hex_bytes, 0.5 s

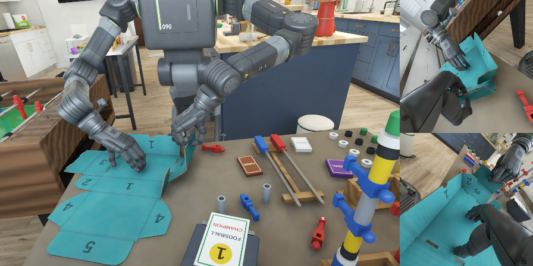R -250 434 608, 0 100 -1, 99 0 -14, 78, tips 15 0 125, 21 92 126, 4 94 125, -12 95 122, -28 96 107. L -51 369 582, 5 100 -6, 100 -5 0, 1, tips 16 -33 107, 20 -51 104, 6 -47 62, -11 -43 55, -22 -42 51. Base. Camera 450, -3 48 87, 100 5 0

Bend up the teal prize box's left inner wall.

8008008008008008002D88008008008008008008008008008008008008008008008007FB7FF800800800E9A80C81D7F37E778F81D80181E85481182B85080D82A83C800800800
